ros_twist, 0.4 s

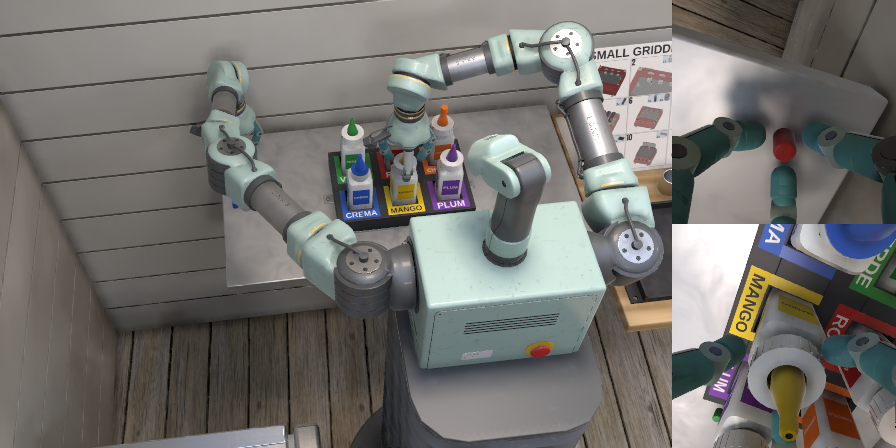R 433 80 155, 0 0 -100, 99 -11 0, 56, tips 0 -36 147, 31 18 146, -31 18 147. L 632 433 17, 5 0 -100, 66 75 3, 28, tips 0 22 147, 19 -11 147, -19 -11 147. Base. Camera -661 318 1497, 58 -5 -81, -11 -99 -2

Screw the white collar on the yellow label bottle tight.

right_twist: {linear: {x: 0.000, y: 0.000, z: 0.000}, angular: {x: 0.00, y: 0.00, z: 0.00}}
right_gripper: {position: 0.046}
right_thumb: {thumb_x: 0.000, thumb_y: 0.013, thumb_z: 0.000}
right_index: {index_x: -0.010, index_y: -0.005, index_z: 0.000}
right_middle: {middle_x: 0.012, middle_y: -0.007, middle_z: 0.000}
left_twist: {linear: {x: 0.000, y: 0.000, z: 0.000}, angular: {x: 0.00, y: 0.00, z: 0.00}}
left_gripper: {position: 0.029}
left_thumb: {thumb_x: 0.000, thumb_y: 0.000, thumb_z: 0.000}
left_index: {index_x: 0.000, index_y: 0.000, index_z: 0.000}
left_middle: {middle_x: 0.000, middle_y: 0.000, middle_z: 0.000}
cmd_vel: {linear: {x: 0.000, y: 0.000}, angular: {z: 0.000}}
